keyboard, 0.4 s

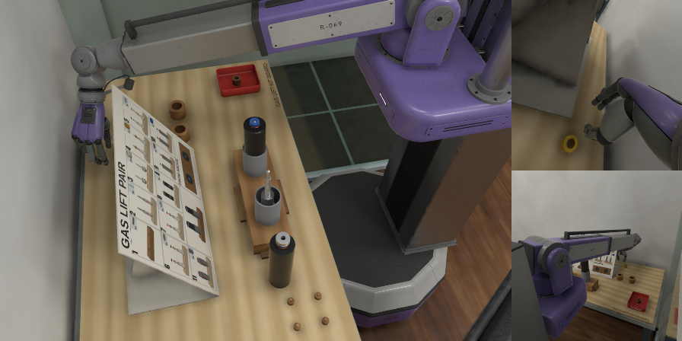R -387 904 756, 0 100 0, -9 0 -100, 38, tips 15 21 122, 23 74 123, 6 74 123, -9 31 78, -18 32 70. Base. Camera 1709, 0 79 61, 100 1 0

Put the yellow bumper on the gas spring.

> d4 f30 w19 e4
